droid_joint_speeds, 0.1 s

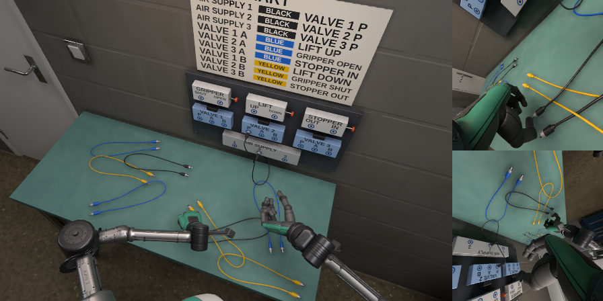R joints 140 53 -116 121 89 -24 -113, 564 -30 265, 89 46 1, -26 53 -81, 29, tips 15 25 125, 24 69 126, 6 69 125, -10 41 66, -21 39 59. L joints 99 54 -96 125 48 -102 93, 473 222 26, -12 21 -97, -88 -47 0, 12, tips 17 -28 106, 17 -67 108, 7 -43 74, -10 -41 66, -21 -39 60. Torso joints 180. Base. Camera 102 -47 1104, 56 20 -80, 33 -94 -1

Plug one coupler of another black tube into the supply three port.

[0.00, -0.01, 0.00, -0.01, 0.01, 0.00, 0.00, 0.70, 0.000, 0.000, 0.000, 0.000, 0.000, 0.000, 0.000, 0.000, 0.000, 0.000, 0.000, 0.000, 0.000, 0.000, 0.000, -0.11, -0.03, -0.06, -0.10, -0.13, 0.11, 0.03, 0.87, 0.000, 0.000, 0.000, 0.000, 0.000, 0.000, 0.000, 0.000, 0.000, 0.000, 0.000, 0.000, 0.000, 0.000, 0.000, -0.001, 0.000, 0.000, 0.00]
